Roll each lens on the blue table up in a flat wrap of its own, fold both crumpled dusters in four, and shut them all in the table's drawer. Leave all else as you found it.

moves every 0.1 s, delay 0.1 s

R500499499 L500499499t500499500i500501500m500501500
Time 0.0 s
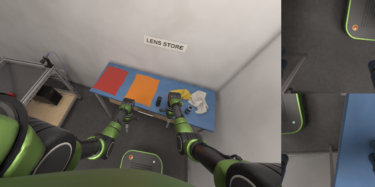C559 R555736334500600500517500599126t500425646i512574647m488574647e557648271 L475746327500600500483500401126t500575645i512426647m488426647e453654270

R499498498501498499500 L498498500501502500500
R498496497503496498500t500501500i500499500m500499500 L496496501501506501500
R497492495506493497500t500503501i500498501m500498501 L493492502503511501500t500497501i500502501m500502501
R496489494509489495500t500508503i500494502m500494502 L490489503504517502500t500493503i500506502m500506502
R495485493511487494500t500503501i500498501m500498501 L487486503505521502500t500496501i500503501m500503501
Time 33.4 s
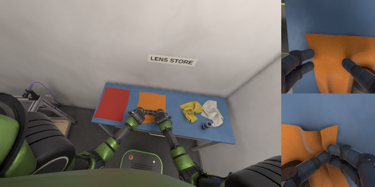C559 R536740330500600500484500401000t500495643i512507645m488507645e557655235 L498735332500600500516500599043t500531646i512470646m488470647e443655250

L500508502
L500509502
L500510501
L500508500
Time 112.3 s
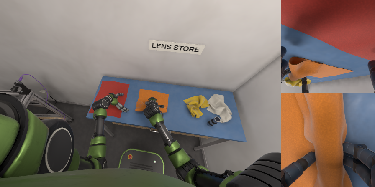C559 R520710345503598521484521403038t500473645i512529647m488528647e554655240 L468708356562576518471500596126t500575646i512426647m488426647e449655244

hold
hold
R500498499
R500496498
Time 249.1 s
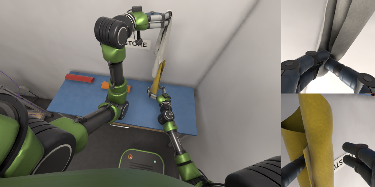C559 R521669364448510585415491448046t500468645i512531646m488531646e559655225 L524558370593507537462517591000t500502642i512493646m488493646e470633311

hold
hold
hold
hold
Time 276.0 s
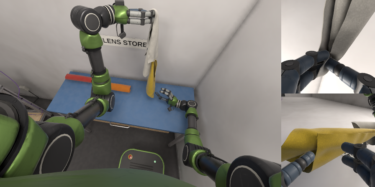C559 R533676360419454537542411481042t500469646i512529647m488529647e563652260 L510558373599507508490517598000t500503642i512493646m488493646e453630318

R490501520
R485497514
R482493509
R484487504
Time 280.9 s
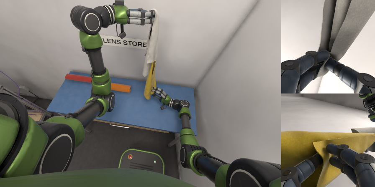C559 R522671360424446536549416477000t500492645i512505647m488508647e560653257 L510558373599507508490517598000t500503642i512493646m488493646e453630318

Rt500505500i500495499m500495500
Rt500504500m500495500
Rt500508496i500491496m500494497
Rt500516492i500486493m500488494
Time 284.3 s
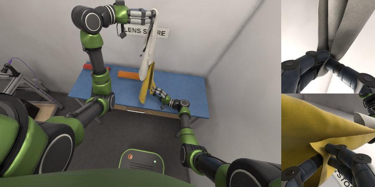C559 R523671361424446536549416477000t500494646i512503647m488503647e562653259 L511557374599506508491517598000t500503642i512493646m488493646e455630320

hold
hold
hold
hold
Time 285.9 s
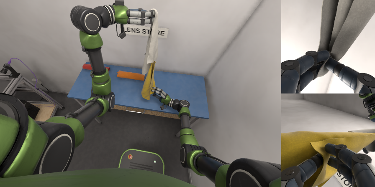C559 R522671360424446536549416477000t500494646i512503647m488503647e560653257 L510558373599507508490517598000t500503642i512493646m488493646e453630318

hold
hold
hold
hold
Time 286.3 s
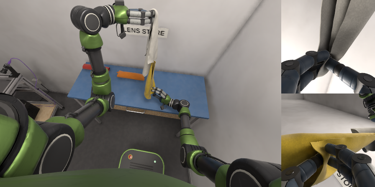C559 R522671360424446536549416477000t500494646i512503647m488503647e560653257 L510558373599507508490517598000t500503642i512493646m488493646e453630318

hold
hold
hold
hold
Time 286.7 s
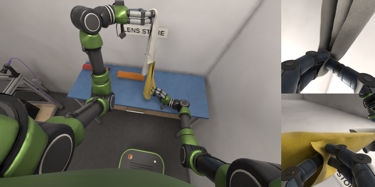C559 R522671360424446536549416477000t500494646i512503647m488503647e560653257 L510558373599507508490517598000t500503642i512493646m488493646e453630318

hold
hold
hold
hold
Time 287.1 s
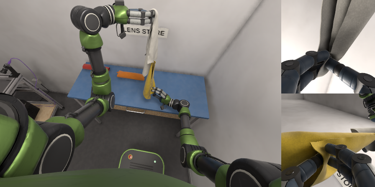C559 R522671360424446536549416477000t500494646i512503647m488503647e560653257 L510558373599507508490517598000t500503642i512493646m488493646e453630318

hold
hold
hold
hold
hold
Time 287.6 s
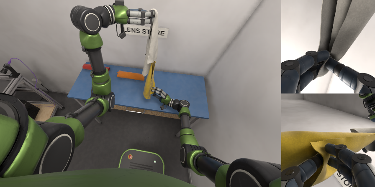C559 R522671360424446536549416477000t500494646i512503647m488503647e560653257 L510558373599507508490517598000t500503642i512493646m488493646e453630318

R504499498498501501500 L497500499500500502500
R508498497495501503500 L493502499500499504500
R515497495490503506500 L488504499501499507500
R520496493487503508500 L483506499501498509500
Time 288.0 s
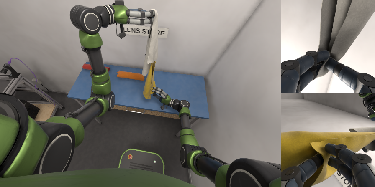C559 R523671360425446537550416478000t500494646i512503648m488503647e560653257 L510558373599508509490517598000t500503642i512493646m488493646e453630318

R524496492485504509500 L479508499501498510500
R526494492484504510500 L477510499501498511500
R527494491484504510500 L476512499501498512500
R529493490483505511500 L475514499502498512500
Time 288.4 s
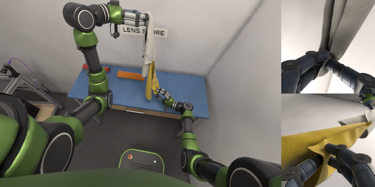C559 R530670358431446548556418488000t500494646i512503648m488503647e560654251 L504561373598518511487515598000t500503642i512493646m488493646e450629320

R530493489483505511500 L474515498502498512500
R531491488483505511500 L473517497501498512500
R531490487484505510500 L472520495501499512500
R531489487484504510500 L472522495501499512500
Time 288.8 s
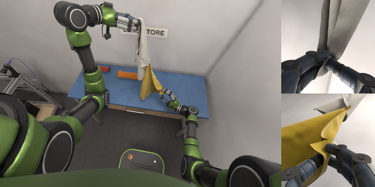C559 R539668356440449561565424500000t500494646i512503648m488503647e559655244 L496566373595530513483511598000t500503642i512493646m488493646e446628320

R531488487484504510500 L471525494501498512500
R531487486484504511500 L471528494501498512500
R531486486484505511500 L471532492501498512500
R530485485484505510500 L472535491501498512500
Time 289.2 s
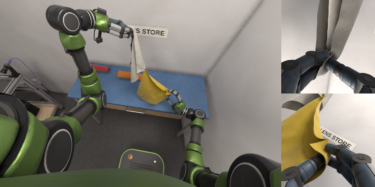C559 R549665353448455572573432510000t500494646i512503648m488502647e557655238 L487574372590541515480508598000t500503642i512493646m488493646e443630318

R529484485484505510500 L473537490501498512500
R527484485484504510500 L475539489501498512500
R525484485485504510500 L477541489501498512500
R523483486485504510500 L478542488501499512500
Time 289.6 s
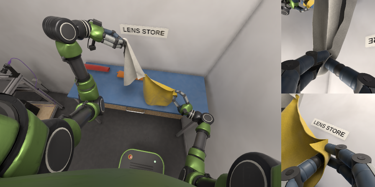C559 R558660349456463582580443517000t500494646i512503648m488502646e554655232 L478585370584552518477504597000t500503642i512493646m488493646e440635312

R521484485485504510500 L480543488501499511500
R519484486485504510500 L482543487501499511500
R517485485486504509500 L484544486501498511500
R515486485486504509500 L486544485501498511500
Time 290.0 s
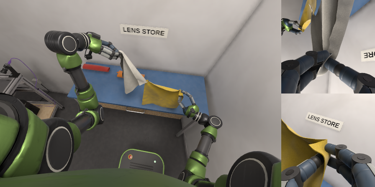C559 R565656345463473589586455522000t500494646i512503648m488502646e551655229 L472599367577561520475500597000t500503642i512493646m488493646e439642302

R514487485486504509500 L487545484501498511500
R512488485486504509500 L488545484501498511500
R510489485486504509500 L489546483501498511500
R509490485486504509500 L491546483501498511500
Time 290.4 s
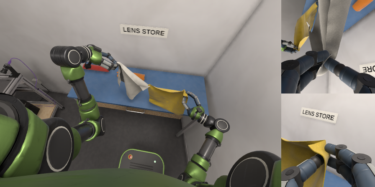C559 R570652341469484594591467525000t500494646i512503648m488502646e548654226 L467613363569569522473496596000t500502642i512493646m488493646e441648289

R507492484485504509500 L493546482501498511500
R507494484485504509500 L494545481501499510500
R505495483485504509500 L495545479501499510500
R505496482486504509500 L496545479501498511500
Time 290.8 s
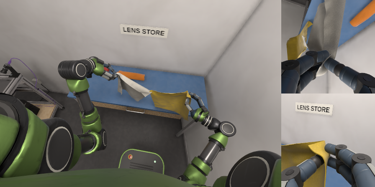C559 R572650336474497596595480525000t500494646i512503648m488501646e545654224 L465627358560577524472492596000t500502642i512493646m488493646e444653274

R503497482486504509500 L496545478501498511500
R502497482486504509500 L497543478501498511500
R501498485488504508500 L497537481501499509500
R501498488490503506500 L498528485501499507500
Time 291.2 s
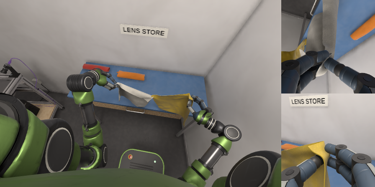C559 R574649331478510597597493523000t500494646i512503648m488501646e541653222 L463642352550582526471488595000t500502642i512493646m488493646e447655257

R501499492 L498517491
hold
hold
hold
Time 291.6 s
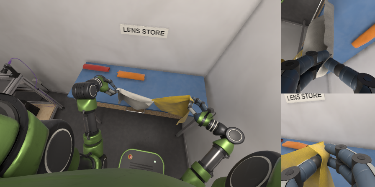C559 R574649328479517596598499521000t500494646i512503648m488501646e539653222 L462649349545585527471485595000t500502642i512493646m488493646e448655248

hold
hold
hold
hold
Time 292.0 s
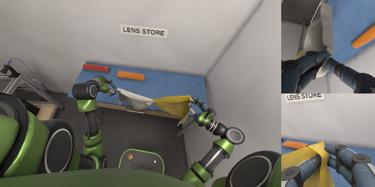C559 R574649328479517596598500521000t500494646i512503648m488501646e539652221 L462649348545585527471485595000t500502642i512493646m488493646e448655247

hold
hold
hold
R499500499 L500500499
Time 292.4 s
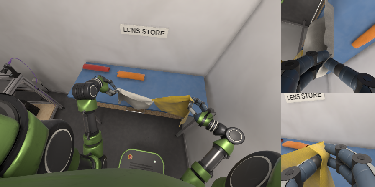C559 R574649328479517596598500521000t500494646i512503648m488501646e539652221 L462649348545585527471486595000t500502642i512493646m488493646e448655247

R499505499e500506500 L500505499e500506499
R499514499e500514500 L500514499e500514499
R500524499e500522500 L500524498e500522497
R500532499e500527500 L500532499e500526495
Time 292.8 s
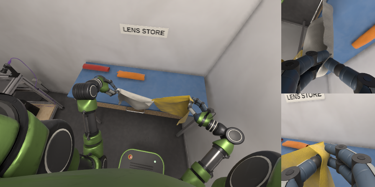C559 R574650328479517596598499521000t500494646i512503648m488501646e539652221 L462649348545585527471485595000t500502642i512493646m488493646e448655247

R500532499e500528500 L500532499e500528495
R500531499e500528500 L500531499e500528497
R500529499e500528500 L500528499e500528499
R500527499e500528500 L500527499e500528500
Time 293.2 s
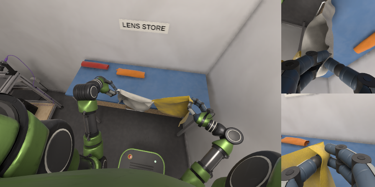C559 R574651328479517596598500521000t500494646i512503648m488501646e539652221 L462651348545585527471485595000t500502642i512493646m488493646e448655246

R500524499e500528500 L500524499e500528502
R500517499e501525501 L500517499e500525505
hold
hold
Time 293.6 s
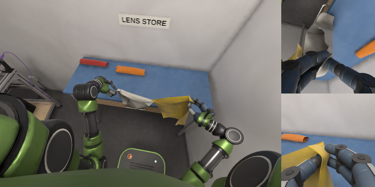C559 R574650328479517596598500521000t500494646i512503648m488501646e539652221 L463650348545585527471486595000t500502642i512493646m488493646e448655246

hold
hold
hold
hold
